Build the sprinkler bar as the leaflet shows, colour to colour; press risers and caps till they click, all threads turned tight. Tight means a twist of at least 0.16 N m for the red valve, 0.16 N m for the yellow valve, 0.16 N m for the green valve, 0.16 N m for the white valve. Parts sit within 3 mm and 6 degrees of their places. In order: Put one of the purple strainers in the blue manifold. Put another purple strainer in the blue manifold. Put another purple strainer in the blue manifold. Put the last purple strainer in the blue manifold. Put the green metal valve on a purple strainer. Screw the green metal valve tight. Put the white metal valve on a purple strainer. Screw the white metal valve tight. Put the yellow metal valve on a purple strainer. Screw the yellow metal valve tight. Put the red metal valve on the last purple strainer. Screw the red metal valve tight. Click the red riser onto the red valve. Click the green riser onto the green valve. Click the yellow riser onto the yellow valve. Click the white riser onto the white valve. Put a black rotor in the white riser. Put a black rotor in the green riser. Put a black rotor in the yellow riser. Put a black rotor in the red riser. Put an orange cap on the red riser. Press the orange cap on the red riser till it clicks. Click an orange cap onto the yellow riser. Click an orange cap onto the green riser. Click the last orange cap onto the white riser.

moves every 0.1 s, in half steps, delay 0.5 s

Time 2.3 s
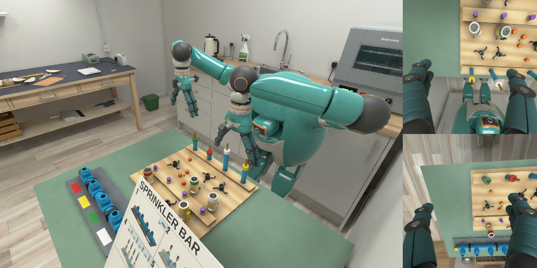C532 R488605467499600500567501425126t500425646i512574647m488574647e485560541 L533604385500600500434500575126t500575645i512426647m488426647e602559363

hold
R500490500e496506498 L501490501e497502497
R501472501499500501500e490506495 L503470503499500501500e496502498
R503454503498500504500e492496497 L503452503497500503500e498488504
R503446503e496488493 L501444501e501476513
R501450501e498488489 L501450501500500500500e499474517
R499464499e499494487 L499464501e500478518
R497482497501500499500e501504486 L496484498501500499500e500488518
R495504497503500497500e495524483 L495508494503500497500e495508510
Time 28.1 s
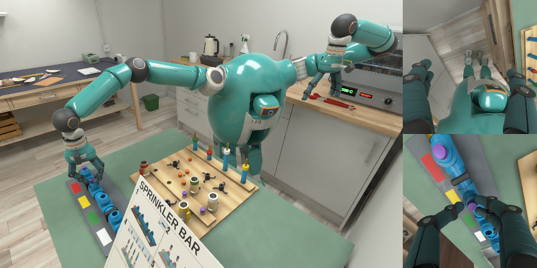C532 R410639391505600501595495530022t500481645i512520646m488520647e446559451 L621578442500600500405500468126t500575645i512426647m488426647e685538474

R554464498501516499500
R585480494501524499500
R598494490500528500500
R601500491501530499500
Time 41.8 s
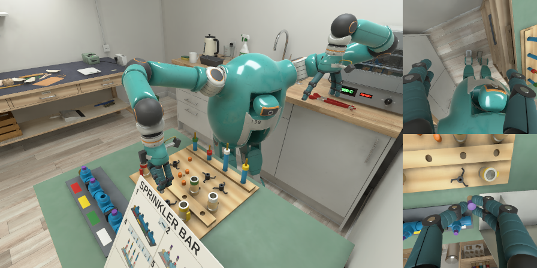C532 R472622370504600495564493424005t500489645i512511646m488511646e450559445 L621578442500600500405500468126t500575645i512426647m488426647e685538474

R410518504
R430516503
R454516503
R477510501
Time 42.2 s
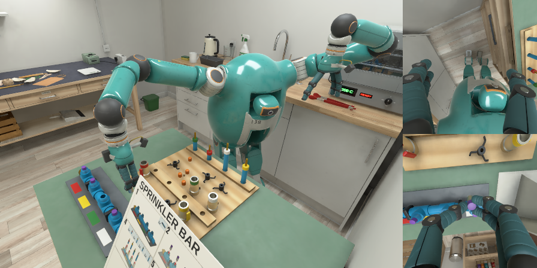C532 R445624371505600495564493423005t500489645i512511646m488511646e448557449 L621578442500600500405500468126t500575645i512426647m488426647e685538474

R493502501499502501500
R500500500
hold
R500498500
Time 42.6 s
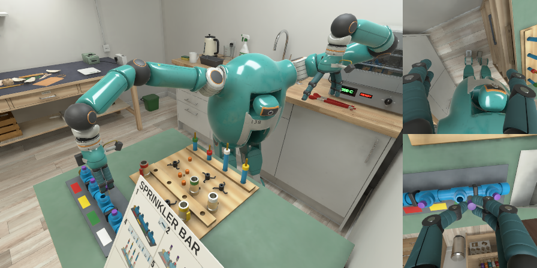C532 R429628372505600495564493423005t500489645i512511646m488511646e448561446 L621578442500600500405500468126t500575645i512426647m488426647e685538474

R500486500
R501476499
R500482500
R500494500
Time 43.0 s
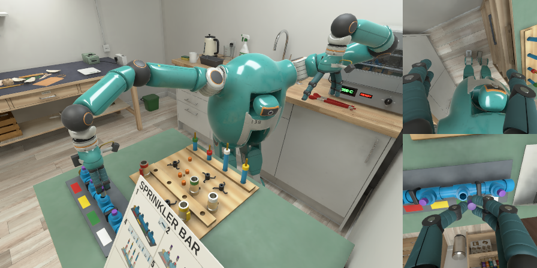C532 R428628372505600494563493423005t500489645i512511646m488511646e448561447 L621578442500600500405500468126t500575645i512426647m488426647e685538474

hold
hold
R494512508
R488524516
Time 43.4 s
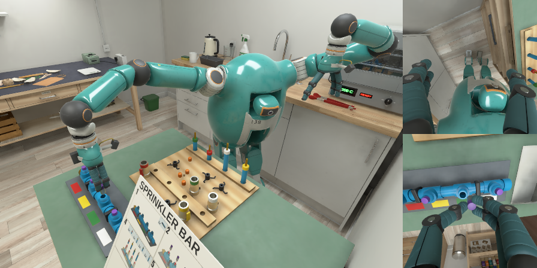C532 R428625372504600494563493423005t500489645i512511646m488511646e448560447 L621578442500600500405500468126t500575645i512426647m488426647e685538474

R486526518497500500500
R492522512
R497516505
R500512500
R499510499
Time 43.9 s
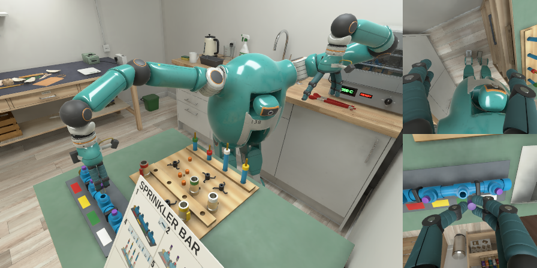C532 R427627373504600494563493423005t500489645i512511646m488511646e448560448 L621578442500600500405500468126t500575645i512426647m488426647e685538474

R496510498
R499512499
R500510500
R501506501
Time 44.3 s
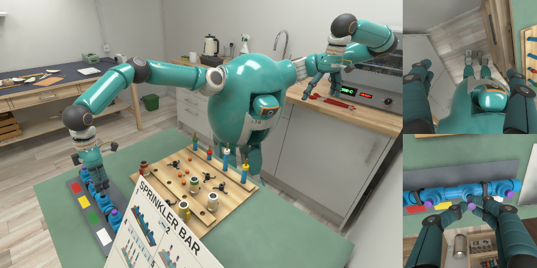C532 R426631375505600493563492423005t500489645i512511646m488511646e447559449 L621578442500600500405500468126t500575645i512426647m488426647e685538474

hold
hold
hold
R500506500
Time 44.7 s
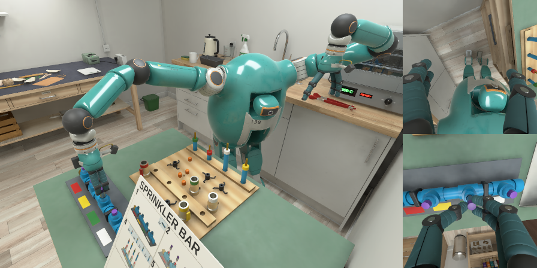C532 R425633375505600493563492423005t500489645i512511646m488511646e447560448 L621578442500600500405500468126t500575645i512426647m488426647e685538474

R500514500
R501518499
R500518500
R500512500
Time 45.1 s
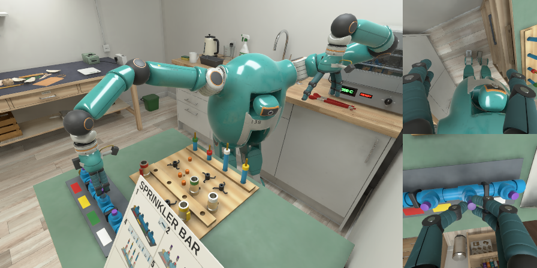C532 R426634375505600493563492423005t500489645i512511646m488511646e447560449 L621578442500600500405500468126t500575645i512426647m488426647e685538474

R500506500t500505498i500495498m500496498
R500504500t500502499i500498499m500498499
Rt500499500i500501500m500501500
Rt500498500i500502500m500502500
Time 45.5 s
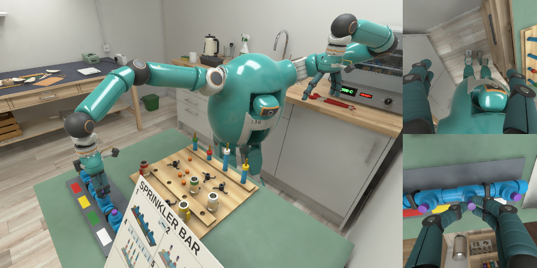C532 R426637375505600493563492423005t500489645i512511646m488511646e447561448 L621578442500600500405500468126t500575645i512426647m488426647e685538474

Rt500497500i500504500m500504500
Rt500496500i500505500m500505500
Rt500495500i500506500m500506500
Rt500496500
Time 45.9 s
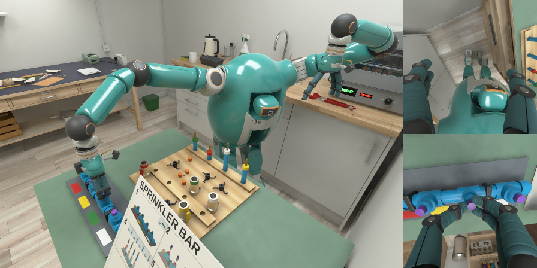C532 R426638375505600493563492423006t500488645i512511646m488511646e447562448 L621578442500600500405500468126t500575645i512426647m488426647e685538474

Rt500497500
R500496500
R507476502501504501500
R521458506501514501500t500495500i500505500m500505500
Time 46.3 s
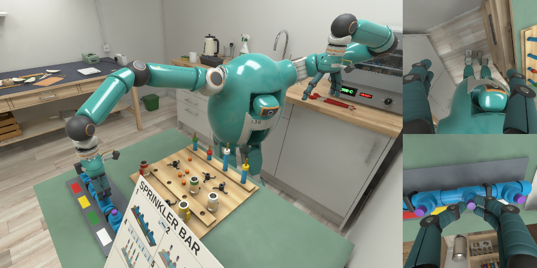C532 R426638375505600493563492423012t500485645i512515646m488515646e447562448 L621578442500600500405500468126t500575645i512426647m488426647e685538474

R556464515501536501500t500488500i500511500m500511500
R589478525503556500500
R604490531503566500500e498466537
R606496529504568499500
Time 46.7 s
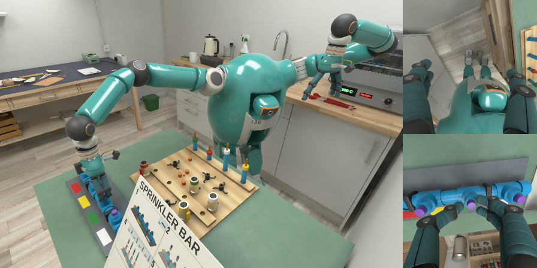C532 R426638375505600493563492423021t500481645i512519646m488519646e447560448 L621578442500600500405500468126t500575645i512426647m488426647e685538474

R607500528503568497500
R604502531504568499500
R606502529504570499500
R605504528503570497500
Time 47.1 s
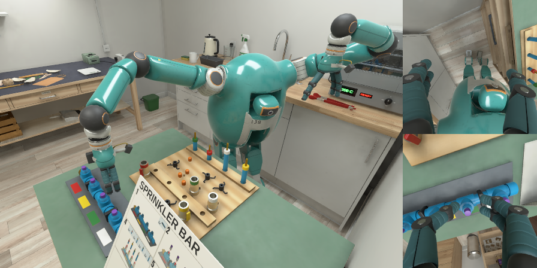C532 R440631380501600494536494407041t500470645i512528646m488528646e447552456 L621578442500600500405500468126t500575645i512426647m488426647e685538474

R606504529504570496500
R603504529504568496500
R598506526503564497500
R588504524502558496500
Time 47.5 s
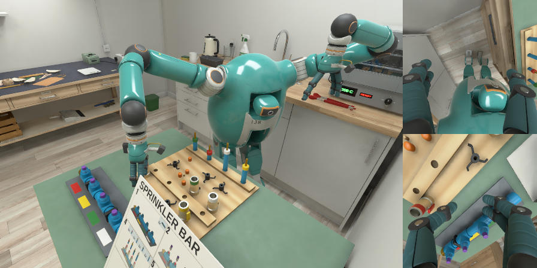C532 R463630386498600496486496401044t500469645i512530646m488530646e447550458 L621578442500600500405500468126t500575645i512426647m488426647e685538474

R570504518502546496500
R549502513501534499500
R525502507501518499500
hold
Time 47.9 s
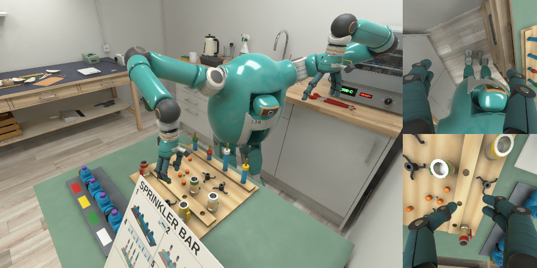C532 R484631392498600499443498418044t500469645i512530646m488530646e448552455 L621578442500600500405500468126t500575645i512426647m488426647e685538474

hold
hold
R502520493
R504538486499500501500
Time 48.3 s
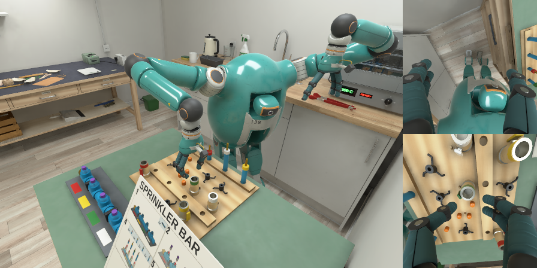C532 R500632397500600500418500443044t500469645i512530646m488530646e449557448 L621578442500600500405500468126t500575645i512426647m488426647e685538474

R504542489
R500534494t500503500i500497500m500496500
R500520500t500511500i500489500m500488500
R499508501t500511500
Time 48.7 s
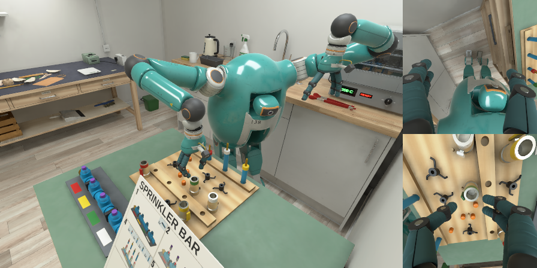C532 R501633396500600500417500444044t500469645i512530646m488530646e449557448 L621578443500600500405500468126t500575645i512426647m488426647e685538474

Rt500502500i500499500m500499500
Rt500507498i500495499m500495499
R500500500t500512496i500492498m500491497
Rt500516494i500488496m500487496
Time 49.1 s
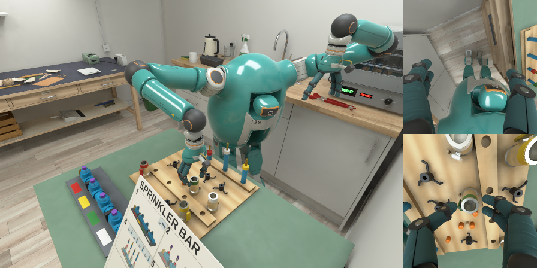C532 R501640395500600500417500444041t500470645i512528646m488528646e449561445 L621578442500600500405500468126t500575645i512426647m488426647e685538474

Rt500511496i500491498m500490497
Rt500512496i500491498m500490497
hold
Rm500489497
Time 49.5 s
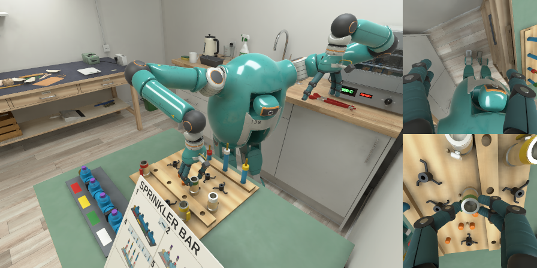C532 R501641395500600500417500444023t500479644i512520646m488520646e449561445 L621578442500600500405500468126t500575645i512426647m488426647e685538474

R499496499500498500500t500513496i500490497
R488476495500488500500t500513495
R474456491500472500500t500514495m500489496
R451450484500446500500
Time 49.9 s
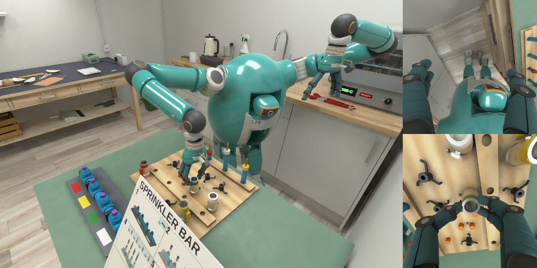C532 R501641395500600500417500444022t500480644i512519646m488519646e449561445 L621578442500600500405500468126t500575645i512426647m488426647e685538474

R431454476500424500500
R420462472500414500500
R420470472500410500500
R420474472500410500500
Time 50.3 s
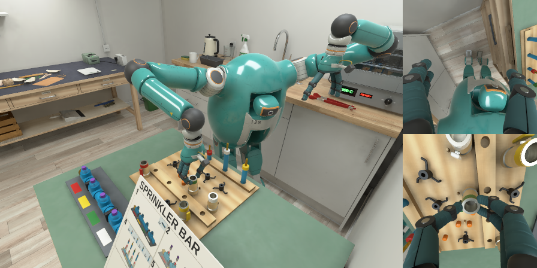C532 R498636394500600500423500436022t500480645i512519646m488519646e449558447 L621578442500600500405500468126t500575645i512426647m488426647e685538474

R420476472500410500500
R418478474500408500500
R417480472499408501500
R418482471499408501500
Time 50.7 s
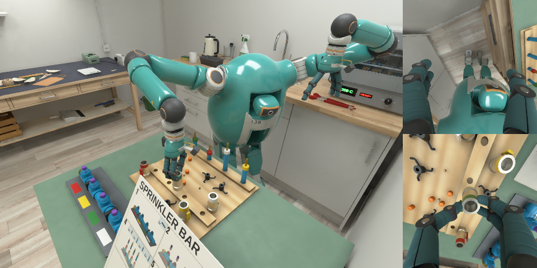C532 R482628388500600500475500403022t500480645i512519646m488519646e448553453 L621578442500600500405500468126t500575645i512426647m488426647e685538474

R420484472500408503500
R417484472500406503500
R417484472499406501500
R418484471499408501500
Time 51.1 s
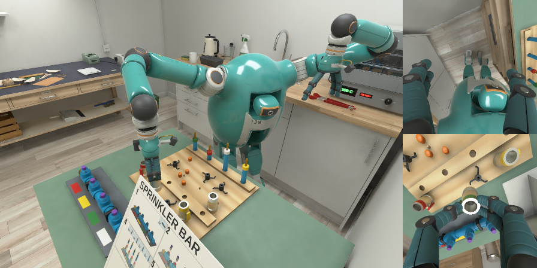C532 R463623382501600500542499409022t500480645i512519646m488519646e448552454 L621578442500600500405500468126t500575645i512426647m488426647e685538474

R424486474499414501500
R439490479501430501500
R456494486501448501500e513516472
R476498491499472501500
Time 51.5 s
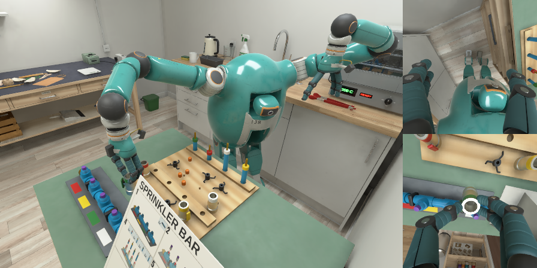C532 R445620375501600500591499458022t500480645i512519646m488519646e448556450 L621578442500600500405500468126t500575645i512426647m488426647e685538474

hold
hold
R500498500
R497498503500498500500
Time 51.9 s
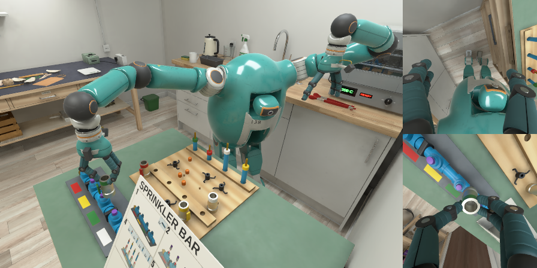C532 R431618370501600501600499510022t500480645i512519646m488519646e450562442 L621578442500600500405500468126t500575645i512426647m488426647e685538474

R484504515
R473510527503496500500
R479520521
R488528511
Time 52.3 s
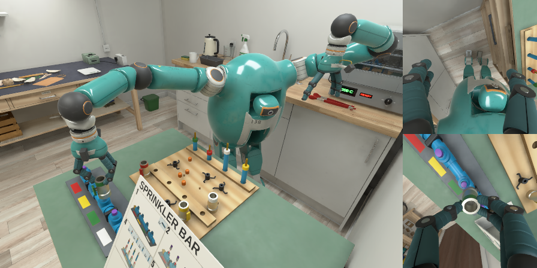C532 R430617370500600500599500513022t500480645i512519646m488519646e450562442 L621578442500600500405500468126t500575645i512426647m488426647e685538474

R497522503
R500510500
R501508499i500489496
R500510497
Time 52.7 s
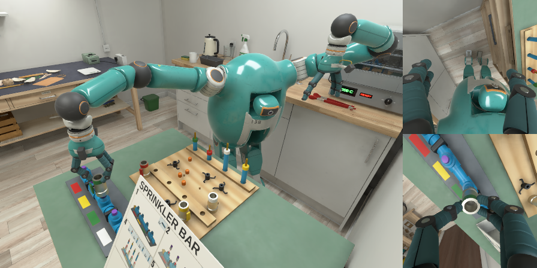C532 R426619374500600502599499516022t500480645i512519646m488519646e450561444 L621578442500600500405500468126t500575645i512426647m488426647e685538474

R499510499
R500506500
R501502501
hold
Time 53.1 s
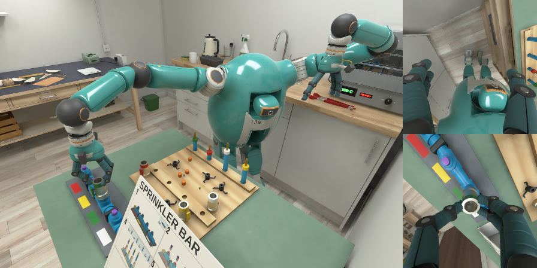C532 R425624374501600502599499516022t500480645i512519646m488519646e449562444 L621578442500600500405500468126t500575645i512426647m488426647e685538474

hold
hold
hold
R500504500
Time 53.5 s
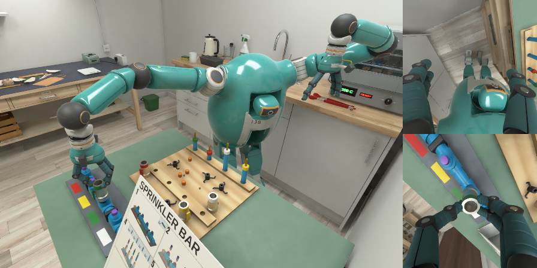C532 R425626374501600502599499516022t500480645i512519646m488519646e449562444 L621578442500600500405500468126t500575645i512426647m488426647e685538474

R500508500
R500506500
R500502500500504500500
R499502499500530500500
R500502500500560500500
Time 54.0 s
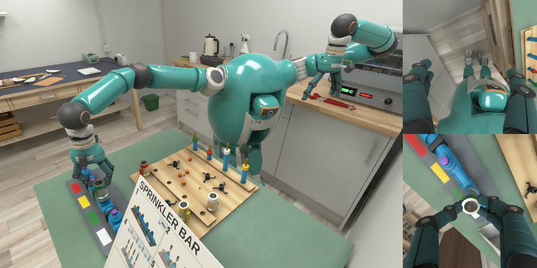C532 R425626374501600502599499516022t500480645i512519646m488519646e449562444 L621578442500600500405500468126t500575645i512426647m488426647e685538474

R499502501500586500500
R499502501500604500500
R499502501500610500500
R499502501499610499500
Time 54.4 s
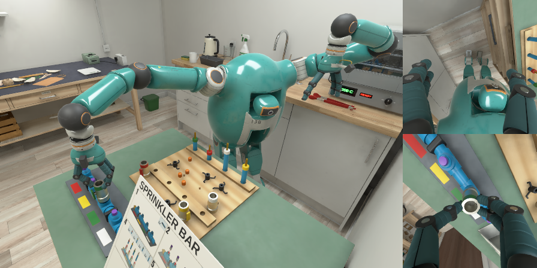C532 R425627374501600502600499506022t500480645i512519646m488519646e449563444 L621578442500600500405500468126t500575645i512426647m488426647e685538474

R500502500499612499500
R500502500500612500500
R500500500501610499500
R500500500501610499500
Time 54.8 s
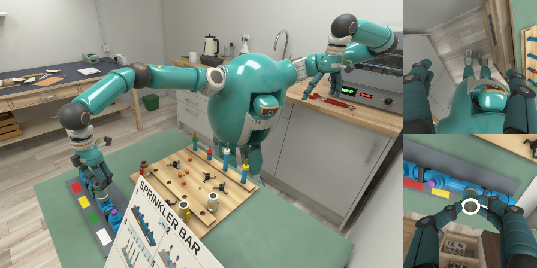C532 R426627375501600501578499438022t500480645i512519646m488519646e449562445 L621578442500600500405500468126t500575645i512426647m488426647e685538474

R500502500500610500500
R501500501500612500500
R501500501500612500500
R500500500500610500500
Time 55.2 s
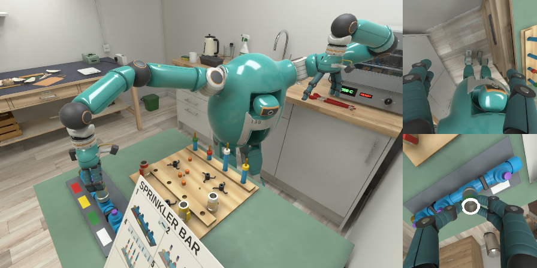C532 R426627375501600499506499400022t500480645i512519646m488519646e448561446 L621578442500600500405500468126t500575645i512426647m488426647e685538474

R500500500499610499500
R500500500499612499500
R501500499500612500500
R501500499501612499500
